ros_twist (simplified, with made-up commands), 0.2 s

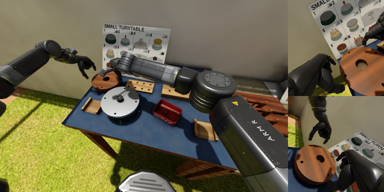R 643 227 79, 27 21 -94, 74 58 34, 47, tips 15 4 123, 15 89 124, 6 44 74, -10 40 66, -22 39 60. L 661 398 65, -4 -21 -98, -99 16 1, 47, tips 15 -4 125, 15 -89 125, 6 -43 74, -10 -40 66, -22 -40 59. Base. Head 6 40. Camera 157 12 465, 65 7 -76, 10 -100 -1

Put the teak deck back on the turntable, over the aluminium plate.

right_twist: {linear: {x: 0.000, y: 0.002, z: -0.073}, angular: {x: 0.00, y: 0.00, z: 0.00}}
right_gripper: {position: 0.047}
right_thumb: {thumb_x: 0.000, thumb_y: 0.000, thumb_z: 0.000}
right_index: {index_x: 0.000, index_y: 0.000, index_z: 0.000}
right_middle: {middle_x: 0.000, middle_y: 0.000, middle_z: 0.000}
right_ring: {ring_x: 0.000, ring_y: 0.000, ring_z: 0.000}
right_little: {little_x: 0.000, little_y: 0.000, little_z: 0.000}
left_twist: {linear: {x: -0.001, y: -0.006, z: -0.074}, angular: {x: 0.00, y: 0.00, z: 0.00}}
left_gripper: {position: 0.047}
left_thumb: {thumb_x: 0.000, thumb_y: 0.000, thumb_z: 0.000}
left_index: {index_x: 0.000, index_y: 0.000, index_z: 0.000}
left_middle: {middle_x: 0.000, middle_y: 0.000, middle_z: 0.000}
left_ring: {ring_x: 0.000, ring_y: 0.000, ring_z: 0.000}
left_little: {little_x: 0.000, little_y: 0.000, little_z: 0.000}
cmd_vel: {linear: {x: 0.000, y: 0.000}, angular: {z: 0.00}}
head: {pan: 0.00, tilt: 0.00}
